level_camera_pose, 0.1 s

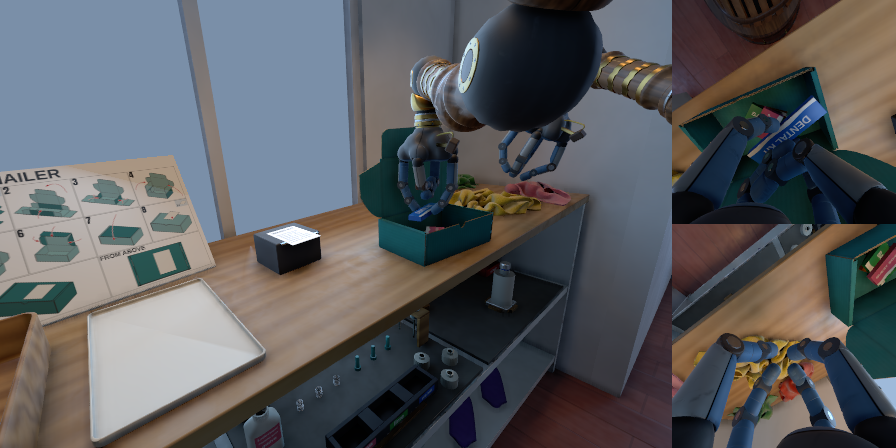R 501 149 875, -33 91 26, -71 -42 56, 26, tips 0 -25 176, 20 0 175, 0 21 175, -21 0 174. L 205 191 717, -1 100 -1, -58 -1 -81, 0, tips 0 -35 116, 22 0 181, 0 7 145, -23 0 181. Base. Camera 305, -2 30 95, 100 6 0
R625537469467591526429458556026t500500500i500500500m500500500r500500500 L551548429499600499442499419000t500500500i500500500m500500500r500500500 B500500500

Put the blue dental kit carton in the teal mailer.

R625537469467591526429458556036t500496502i507500503m500506503r494500503 L558553435500600500442500419000t500500505i493500497m500506494r507500497
